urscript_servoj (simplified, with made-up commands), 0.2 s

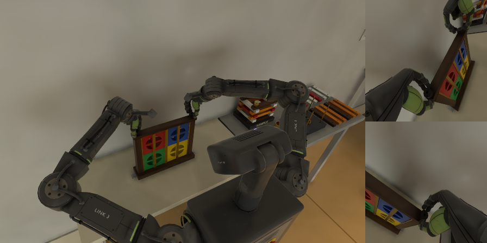R joints 129 38 -110 103 87 -71 65, 518 -136 1046, 1 0 -100, 100 1 1, 28, tips 14 25 124, 23 67 125, 7 69 126, -10 40 62, -21 40 56. L joints 109 44 -85 98 91 -72 26, 517 130 1044, -1 0 -100, -85 53 1, 27, tips 15 -24 124, 24 -66 125, 6 -68 124, -10 -43 56, -22 -41 51. Torso joints 318. Base. Camera -190 346 1736, 64 -40 -66, -49 -87 5
right: servoj([2.2513, 0.6561, -1.9137, 1.8010, 1.5174, -1.2419, 1.1408])
right: rq_move(181)
right: set_thumb([0.014, 0.025, 0.124])
right: set_index([0.023, 0.067, 0.125])
right: set_middle([0.007, 0.069, 0.126])
right: set_ring([-0.010, 0.040, 0.062])
right: set_little([-0.021, 0.040, 0.056])
left: servoj([1.9035, 0.7639, -1.4834, 1.7170, 1.5925, -1.2629, 0.4503])
left: rq_move(182)
left: set_thumb([0.015, -0.024, 0.124])
left: set_index([0.024, -0.066, 0.125])
left: set_middle([0.006, -0.068, 0.124])
left: set_ring([-0.010, -0.043, 0.056])
left: set_little([-0.022, -0.041, 0.051])
set_torso([0.318])
set_base([0.000, 0.000, 0.0000])

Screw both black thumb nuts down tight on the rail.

right: servoj([2.1663, 0.7547, -1.8346, 1.7547, 1.6598, -1.0943, 0.6087])
right: rq_move(180)
right: set_thumb([0.015, 0.025, 0.124])
right: set_index([0.023, 0.068, 0.125])
right: set_middle([0.007, 0.068, 0.126])
right: set_ring([-0.010, 0.040, 0.064])
right: set_little([-0.021, 0.040, 0.057])
left: servoj([1.9923, 0.7010, -1.5790, 1.7832, 1.4186, -1.3895, 0.9801])
left: rq_move(185)
left: set_index([0.024, -0.064, 0.124])
left: set_ring([-0.010, -0.044, 0.055])
left: set_little([-0.021, -0.041, 0.051])
